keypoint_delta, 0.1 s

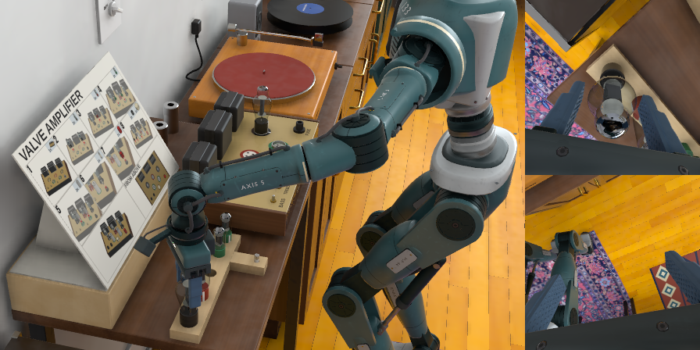R 412 776 2104, 0 100 0, 41 0 91, 110. L -92 984 1107, 1 100 0, -38 0 92, 60. Base. Camera 1848, 2 55 83, 100 -4 0

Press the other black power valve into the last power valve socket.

R500500500 L501504499499500501499500501 B500500500
